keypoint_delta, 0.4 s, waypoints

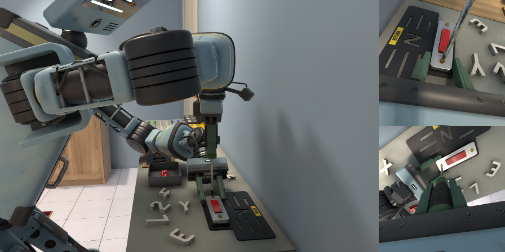R 55 219 741, 1 100 1, -14 1 -99, 29. L 56 361 746, 10 50 -86, -99 1 -11, 42. Base. Camera 381, 0 22 98, 100 1 0

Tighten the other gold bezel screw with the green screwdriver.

R500503500482500469519499533 L500500500511500501488500499 B500500500
